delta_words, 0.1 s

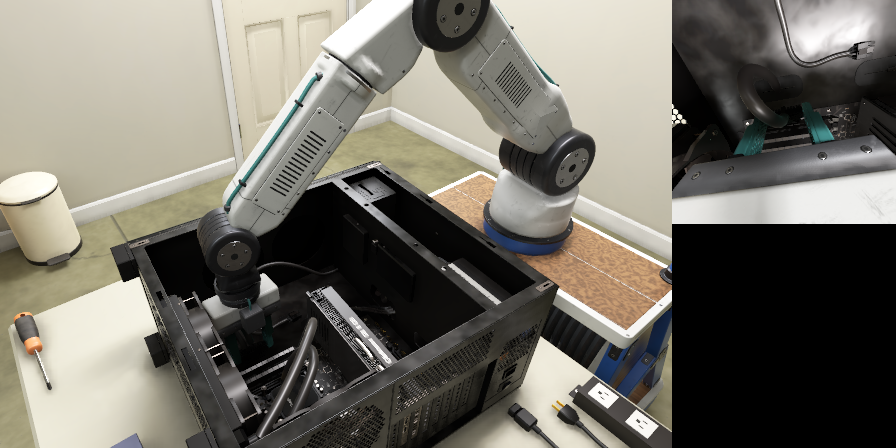R -148 648 523, 5 100 -4, 81 -1 58, 50. Camera 721, 0 60 80, 100 1 0

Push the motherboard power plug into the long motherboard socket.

R down 1 near 8 tipnear 1 cw 3 close 10
